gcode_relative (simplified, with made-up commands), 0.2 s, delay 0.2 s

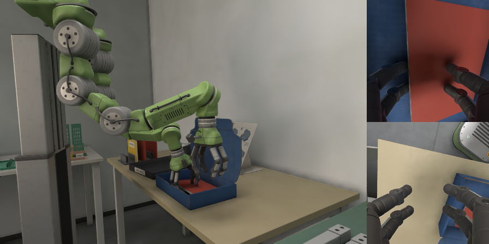R 493 -307 161, 1 0 -100, -56 83 0, 46, tips 18 -31 147, 18 31 147, -18 31 147, -18 -31 147. L 463 -43 28, 26 10 -96, 91 31 28, 55, tips 18 34 146, 18 -37 146, -18 -35 147, -18 34 146. Base. Camera 287 -1078 388, 16 98 -7, 99 -16 -4

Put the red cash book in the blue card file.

T1 G91 G1 X0.0 Y0.0 Z0.0 A0.0 B0.0 C0.0 S46.1
T2 G91 G1 X-3.3 Y28.5 Z29.7 A-0.2 B0.3 C0.0 S52.3
T2 M100 (middle) 0.0 -2.4 0.1
